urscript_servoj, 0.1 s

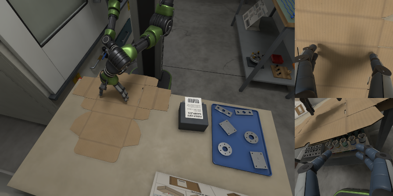R joints -4 -34 97 101 -48 6, 377 -99 769, 85 21 -48, 7 -96 -29, 60, tips 0 -39 146, 12 38 147, -12 38 147. L joints -20 21 78 33 -76 104, 608 -20 833, 20 2 -98, 1 -100 -2, 126, tips 0 75 145, 12 -74 147, -12 -74 147. Torso joints 637. Base. Camera 1015 300 1472, -55 -17 -82, -24 97 -4
servoj([-0.0738, -0.5889, 1.6894, 1.7554, -0.8297, 0.0978]) # right
rq_move(134) # right
set_thumb([0.000, -0.039, 0.146]) # right
set_index([0.012, 0.038, 0.147]) # right
set_middle([-0.012, 0.038, 0.147]) # right
servoj([-0.3488, 0.3598, 1.3579, 0.5812, -1.3183, 1.8162]) # left
rq_move(0) # left
set_thumb([0.000, 0.075, 0.145]) # left
set_index([0.012, -0.074, 0.147]) # left
set_middle([-0.012, -0.074, 0.147]) # left
set_torso([0.637])
set_base([0.000, 0.000, 0.0000])

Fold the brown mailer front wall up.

servoj([-0.0773, -0.5693, 1.6831, 1.7590, -0.8207, 0.1126]) # right
rq_move(133) # right
set_index([0.012, 0.038, 0.146]) # right
set_middle([-0.012, 0.038, 0.146]) # right
servoj([-0.3476, 0.3585, 1.3431, 0.5837, -1.3054, 1.8059]) # left
rq_move(1) # left
set_index([0.012, -0.074, 0.146]) # left
set_middle([-0.012, -0.074, 0.146]) # left
